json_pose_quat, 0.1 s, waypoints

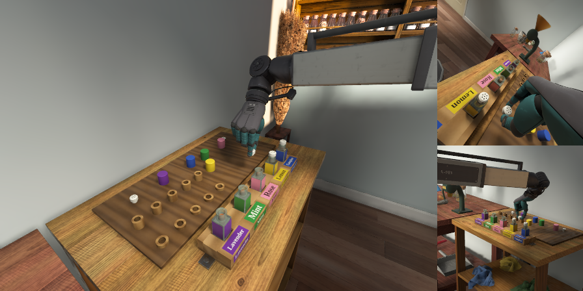R 685 -46 91, 0 0 -100, -3 100 0, 0, tips 15 31 122, 16 60 122, 7 32 70, -8 29 65, -17 31 56. Camera 498 428 367, 47 -75 -46, -85 -52 -2
{"arm": {"position": [0.685, -0.046, 0.091], "rotation": [0.001, -0.014, 1.000, 0.000], "gripper": 0.000, "thumb": [0.015, 0.031, 0.122], "index": [0.016, 0.060, 0.122], "middle": [0.007, 0.032, 0.070], "ring": [-0.008, 0.029, 0.065], "little": [-0.017, 0.031, 0.056]}}

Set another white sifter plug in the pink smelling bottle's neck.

{"arm": {"position": [0.645, 0.010, 0.110], "rotation": [-0.004, -0.101, 0.995, 0.000], "thumb": [0.017, 0.043, 0.118], "index": [0.018, 0.049, 0.119], "middle": [0.007, 0.032, 0.071], "ring": [-0.008, 0.029, 0.064], "little": [-0.016, 0.031, 0.058]}}
